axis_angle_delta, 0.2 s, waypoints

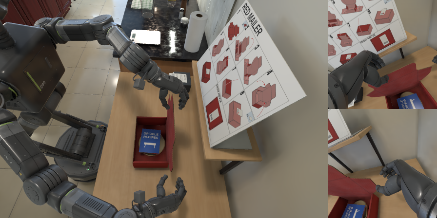R 676 -355 994, 13 84 -53, 99 -16 0, 35, tips 15 22 125, 21 72 125, 4 71 125, -12 72 122, -28 74 109. L 652 -129 1149, 20 -18 -96, -98 -11 -18, 33, tips 15 -23 124, 21 -71 125, 4 -71 125, -13 -72 122, -28 -74 110. Base. Camera 609 -492 1647, 1 57 -82, 99 9 7

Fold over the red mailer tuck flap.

right position: -0.1 0.0 0.0; gripper: 3.5; thumb: 0.0 0.0 0.0; index: 0.0 0.0 0.0; middle: -0.1 0.0 0.0; ring: 0.0 0.0 0.0; little: 0.0 0.0 0.0
left position: 0.1 -0.1 -1.2; gripper: 2.8; thumb: 0.0 -0.5 0.0; index: 0.0 0.3 0.0; middle: 0.0 0.1 0.0; ring: 0.0 0.5 0.0; little: 0.0 0.5 0.0
base: 0.0 0.0 0.0
